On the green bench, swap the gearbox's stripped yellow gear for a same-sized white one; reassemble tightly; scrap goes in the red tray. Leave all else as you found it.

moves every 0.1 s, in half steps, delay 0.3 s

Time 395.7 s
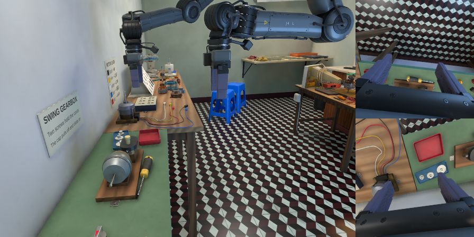C520 R455545480500600500502500400094e513469531 L530542415500600500502500400094e618495432

hold
R500494500 L500494500
R500480500e500482500 L500480500e500482500
R500464500e500464500 L500464500e500464500
R498456499e500456500 L498458499e500456500
R500462500e500458500 L500462500e500458500
R502472501e500466500 L500470500e501464503
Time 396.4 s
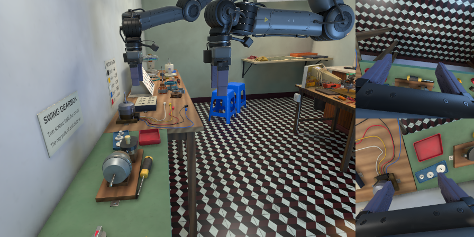C520 R455541480500600500502500400094e513468531 L530538415500600500502500400094e618494432

hold
hold
R500500500
L500498500
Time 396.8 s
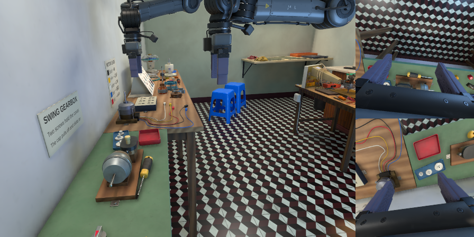C520 R455534480500600500502500400094e513459531 L530531414500600500502500400094e618485432

hold
R502500501500500500460 L500500500500500500468
R509504508500496500500 L499502502500504500500
R521510519500488500500 L497506505500512500500
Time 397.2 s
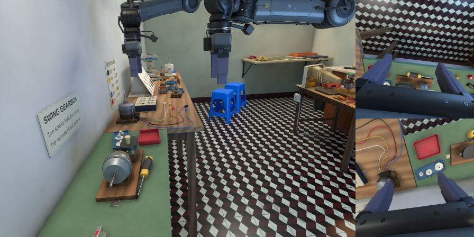C520 R455534480500600500502500400094e513459531 L530531414500600500502500400094e618485432

R537518535500480500500 L494512510500520500500
R552524546500472500500 L490518513500526500500
R560528549500468500500e577578519 L489520515500530500500
R560530551500468500500e612590494 L488518514500532500500
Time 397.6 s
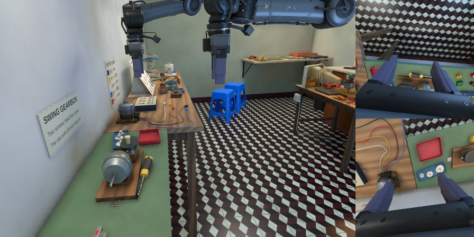C520 R458535483500600500508500400091e514461533 L530532415500600500496500400066e618485432

R565534559501468498500e615578488 L490520513500532500500
R565532563503466499500e606558497 L485522517500534500500
R564530560503466499500e595546507 L484524519500534500500
R565530559501466498500e589538514 L485524517499534502500
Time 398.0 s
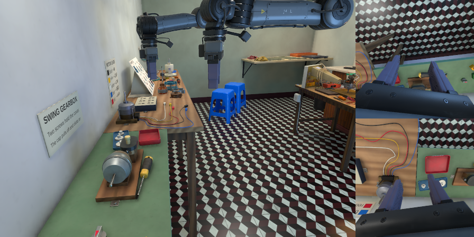C520 R469540493499600499529499404054e530477538 L527536418500600500476500403062e616486433

R564530558500466500500e583532525 L486526520500534500500
R564530558500466500500e578526536 L484526519500532500500
R560530556500468500500e573520542 L485524517502532501500
R557528549500470500500e564516544 L487522515502530501500
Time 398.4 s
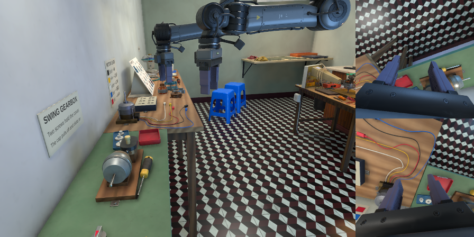C520 R485548508500600500555500417054e552488539 L524542422500600500449500414062e614486433

R544520539500476500500e550510538 L490516513500522500500
R527512525500484500500e533504526 L493510508500514500500
R514506512 L496504502500508500500
hold
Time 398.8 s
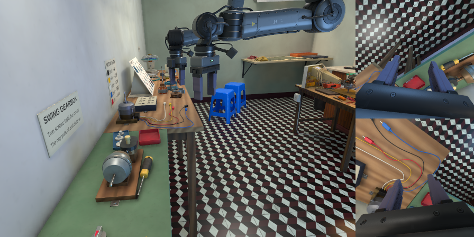C520 R498554520500600500573500432054e568493548 L521547426500600500430500428062e611488434

hold
L500500500
hold
B503503506
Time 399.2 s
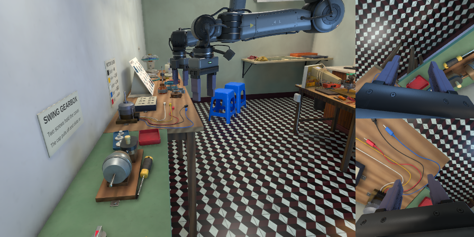C520 R501555522500600500577500436054e573493552 L520548427500600500427500432062e610488433

B509509517
B516517530
B522524541
B528530552
B532535561
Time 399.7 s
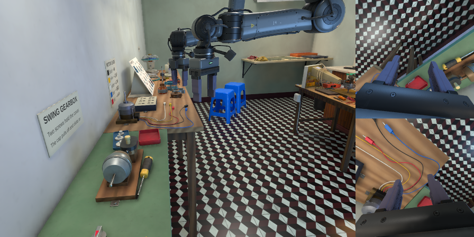C520 R499555519500600500578500437054e570493550 L521548424500600500428501430062e610488432

B535539568
B537541572
B537542574
B537543574
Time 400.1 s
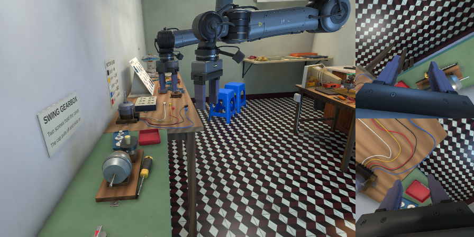C520 R484555491500600500587500450054e550493533 L521548401500600500440500420062e608488423

R503502499 B537542572
B535539568
B531534561
B526529552
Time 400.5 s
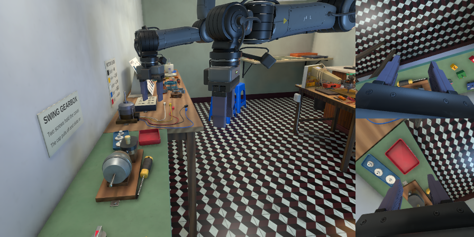C520 R472555448500600500596500471054e527493503 L528548368500600500459500409062e608488410

B522524542
B516517530
B509510518
hold
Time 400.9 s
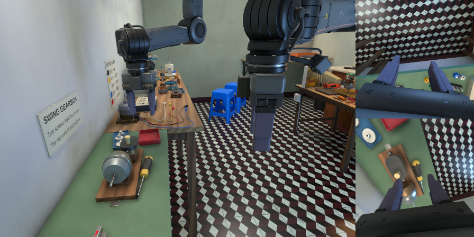C520 R470555410500600500599500490054e513493475 L540548342500600500478500403062e610488399

hold
hold
hold
hold
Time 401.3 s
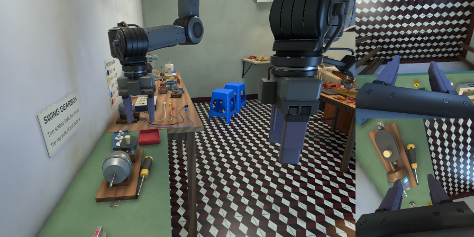C520 R471555397500600500600500496054e509493465 L545548334500600500484500401062e612488395

hold
R500512500
R499528497e460498532
R497550494e435494541
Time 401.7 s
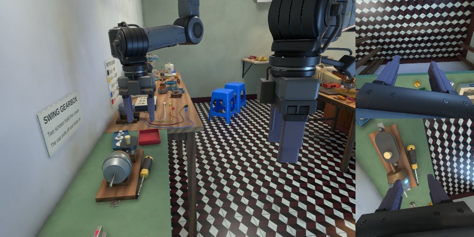C520 R471555398500600500600500496054e510493466 L545548335500600500484500401062e612488395

R500568493
R497576494
R497574494498502499500
R498556496
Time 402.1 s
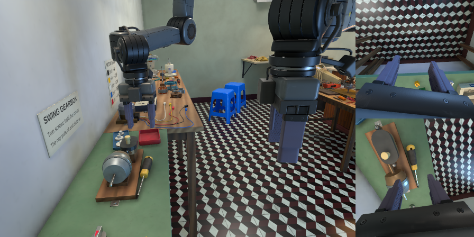C520 R471562397500600500600500496054e501493471 L545548335500600500484500401062e612488395

R498536499
R498518499
hold
hold
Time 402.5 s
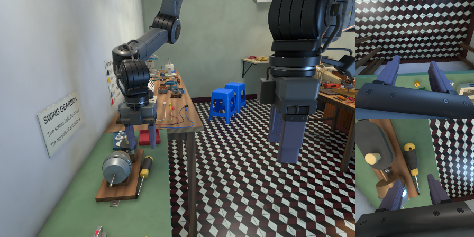C520 R470577396500600500600500495054e489490473 L545548334500600500484500401062e612488395

hold
hold
R503504499501500503481
R503508499501500505500
R503514499500500507500
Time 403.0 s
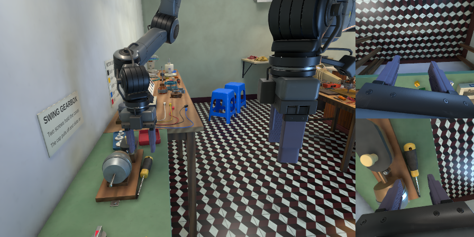C520 R470579396500600500600500495054e488490473 L545548334500600500484500401062e612488395

R501520498500500512500
R503526499501500514500
R504528498500500512500
R501536498499500509500
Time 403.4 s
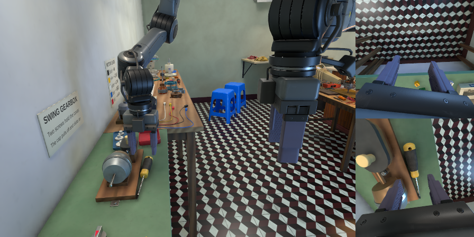C520 R471581396497600500600503495054e487490473 L545548334500600500484500401062e612488395

R497544501500500507500
R497548501
R496544500
R503530499499500495500
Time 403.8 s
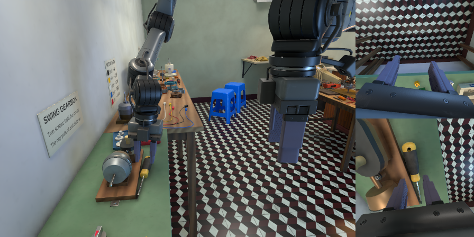C520 R471588396488599501599512495035e484489472 L545548334500600500484500401062e612488395

R512516500498500487500
R519508499499500486500
R524506498500500484500
R529512498499498486500
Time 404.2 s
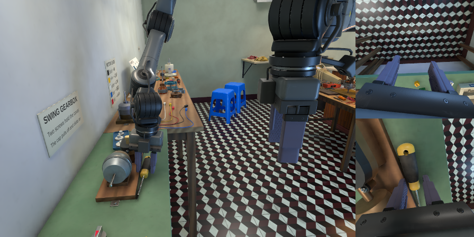C520 R470597396488599501599512495035e484489467 L545548334500600500484500401062e612488395

R531518499497498489500
R531522499
R531526499
hold
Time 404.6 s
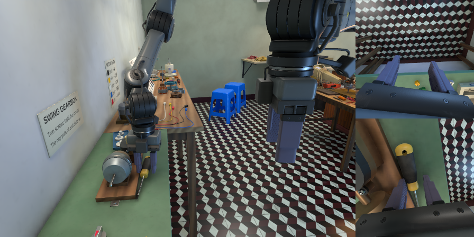C520 R471597396497600501600504495037e485489465 L544548335500600500484500401062e612488395

hold
hold
R516510500501498503497
R500502500502498513500
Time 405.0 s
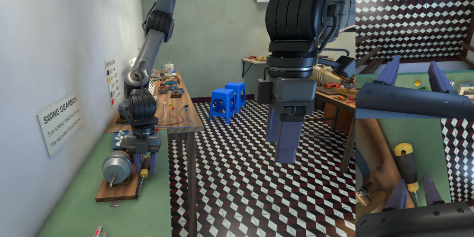C520 R471598396496600500600504494037e485489464 L543548335500600500484500401062e612488395

R495502501501498519497
R490504501499500522500
R495504501500500521500
R497504501502500517500
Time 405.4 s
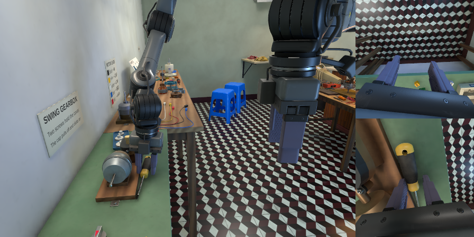C520 R471598396487599501599513495034e484489465 L545548334500600500484500401062e612488395

R498502499501500510500
R500502500
hold
R500502500500500500497
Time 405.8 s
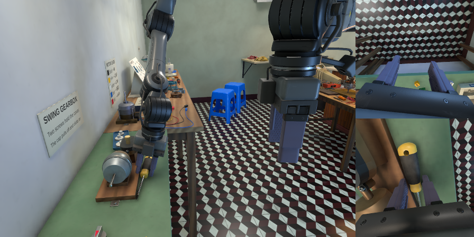C520 R469599396473596501596527495033e484488465 L545548335500600500484500401062e612488395

hold
hold
hold
R503502499500500500497
hold
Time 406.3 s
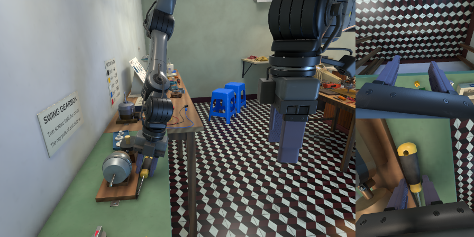C520 R469599396472596501596528495033e484488465 L545548334500600500484500401062e612488395

R504502500499500497497
hold
R504502500500498500497
hold
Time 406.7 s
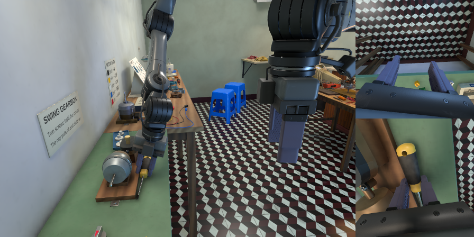C520 R469599396472596502596529495028e483488465 L544548335500600500484500401062e612488395

hold
R504500500
R505498499
R507496500
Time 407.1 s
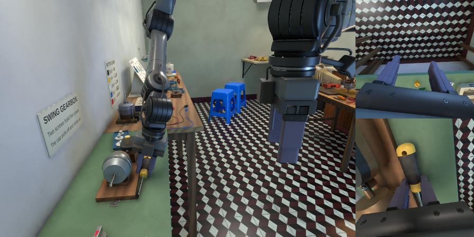C520 R469599396471596501596529495027e483488465 L544548334500600500484500401062e612488395

R510494499
R517498498
R522500499
R517502498
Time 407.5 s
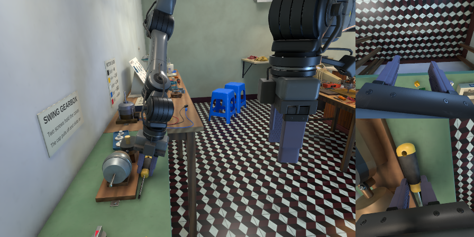C520 R470598396472596501596528496027e483488465 L545548334500600500484500401062e612488395

R510504499
R503504499
hold
hold
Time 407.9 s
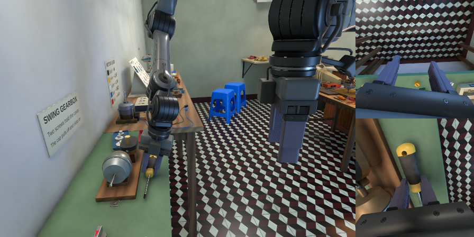C520 R474598396472596501596528496027e485489465 L545548335500600500484500401062e612488395

R500500500
R500500500500500500511
hold
hold
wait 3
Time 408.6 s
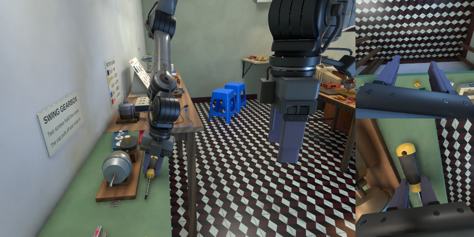C520 R474599395472596501596528496027e485489465 L545548334500600500484500401062e612488395

R500500500499500497500
R500502500501500491500
R500504500500498484500
R503506499499496474500
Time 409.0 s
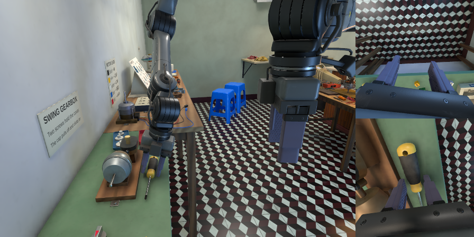C520 R474599395472596501596528496038e485489465 L545548334500600500484500401062e612488395

R503508499499496469500
R501506498498498471500
R504502498499498478500
R502502501500498488500
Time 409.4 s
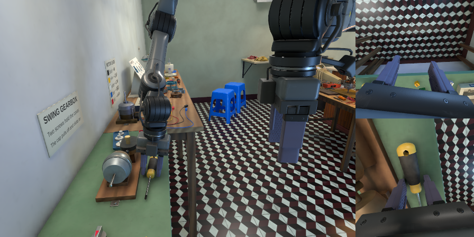C520 R475599395484599501599516497038e486489465 L545548334500600500484500401062e612488395

hold
hold
hold
R500500500500500500462
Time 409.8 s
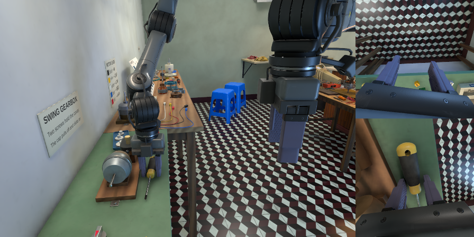C520 R475600395500600500600500499038e486489463 L545548335500600500484500401062e612488395

hold
hold
hold
hold
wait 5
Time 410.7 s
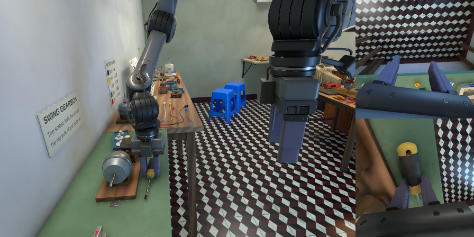C520 R475600395500600500600500499028e486489463 L545548334500600500484500401062e612488395

R498486499 L500500500500502500500
R498472499 L500500500500504500500
R500454500501498503500 L500498500500506500500
R502440501501494503500 L500496500500508500500
R503440499500486504500e491498527 L500498500500510500500
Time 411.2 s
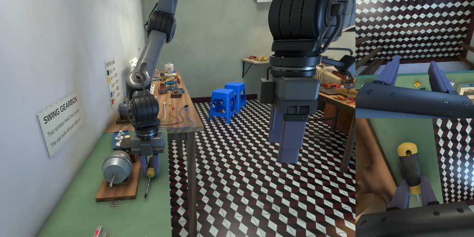C520 R475598395500600500600500499026e486489464 L545548334500600500483500402062e612488395

R502446497500478507500e484494519 L500498500500510500500
R505452496502472508500 L500496500500510500500
R506458494503468511500 L500496500500510500500
R506460494503466511500 L500498500500510500500
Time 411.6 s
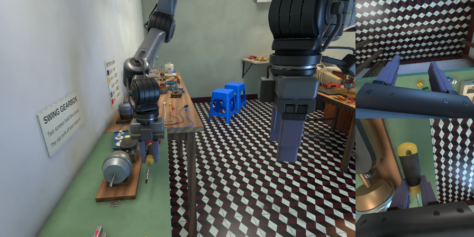C520 R475586395497600500600503507026e485489471 L545547334500600500476500403062e612488395

R506458494501466510500 L500498500500510500500
R506458494501466510500 L500498500500512500500
R505460496503464511500 L499498502500510500500
R504460493502466513500 L500496500500510500500
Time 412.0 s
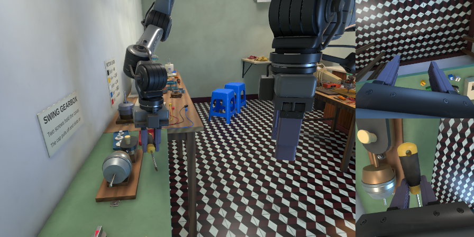C520 R476578394490599500596510528026e481488473 L545547334500600500470500405062e611488395

R504462493500466512500 L500496500500510500500
R504468493499466513500 L500496500500510500500
R504474493498468515500 L500498500500510500500
R502482492495468516500 L501498498500512500500
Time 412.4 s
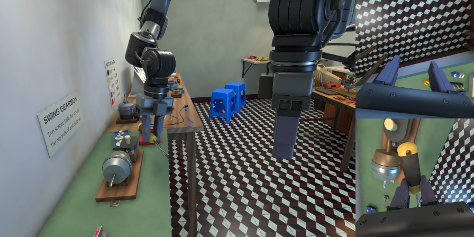C520 R477567392481598496582518555026e477486474 L545546334500600500461500408062e611488396

R502488492494468515500 L500496500500512500500
R501488494494468515500 L497496501500510500500
R502488492494468515500 L498498499500510500500
R502488492494470515500 L500498500500510500500
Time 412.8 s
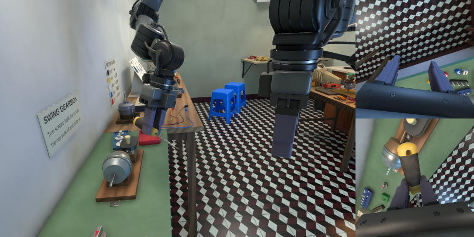C520 R478562391471595488563528573026e468481475 L545545334500600500453500412062e610488396

R504488493494470515500 L500496500500510500500
R505490496493468517500 L500496500500510500500
R503490495493468517500 L500498500500510500500
R504488493494468515500 L500498500500510500500
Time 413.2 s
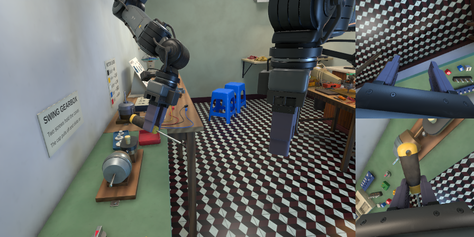C520 R479559389465590475540538583026e456472471 L544545334500600500447500415062e610488397

R507488492494468515500 L500498500500510500500
R506490494493468517500 L500498500500510500500
R506490494494468518500 L500496500500510500500
R505490496495470516500 L501496498500510500500
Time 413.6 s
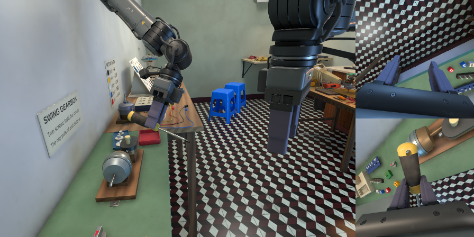C520 R480557388462584461514546588026e446460459 L545544335500600500440500420062e610488397

R505490496495472513500e502484469 L501498498500510500500
R506490494495472513500e503524527 L500498500500510500500
R505490499494470515500e505540551 L500498504500510500500
R506488494492468518500e511538541 L498496503500510500500
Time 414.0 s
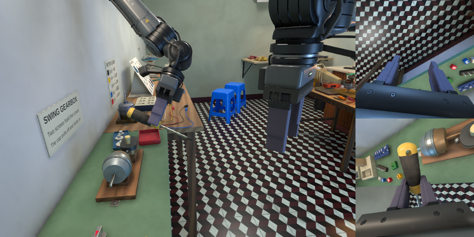C520 R481554386463577448487551585026e443449442 L545543334500600500434500425062e609488398

R509488489489470519500e515534530 L494496503500510500496
R514490487487472518500e517534522 L486496508500510500500
R518492485486472520500e521534515 L483494513500510500500
R522494483483474520500e526536511 L480494514500510500500
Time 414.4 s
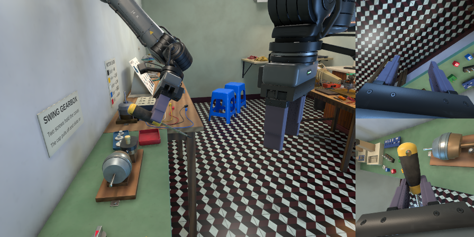C520 R482552385467570437462551577026e444455450 L544543335500600500429500430062e609488398

R525494480483474520500e527534509 L478494515500512500500
R526492483483474520500e525530508 L478494515500510500500
R524492482483474520500e523528509 L479494516500510500500
R526494483483474520500e521526512 L479494516502510501500
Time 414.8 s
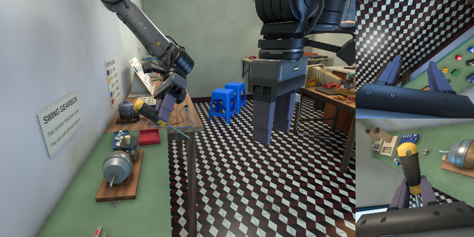C520 R487550381472558423440552561026e448462453 L540542338500600500423500436058e609488396

R526494483483474520500e520524514 L478494515502510501500
R526494483483474520500e520520514 L477492516500510500500
R526494483483476518500e518518513 L478494515500512500500
R528494484483476518500e516516512 L479494516500512500500
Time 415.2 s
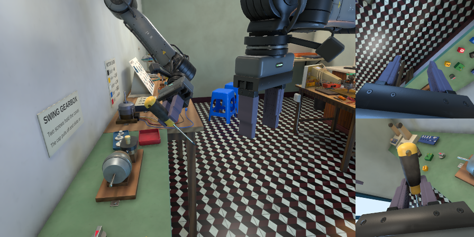C520 R492549377481544412422547541026e453468455 L535540341500600501418500442058e608489394

R527494486483474520500e513514510 L478494517500510500500
R530494485483474520500e512512507 L477494516500510500500
R528494484483474520500e512512507 L478494515500510500500
R530494485484474519500e511510504 L478494515500510500500
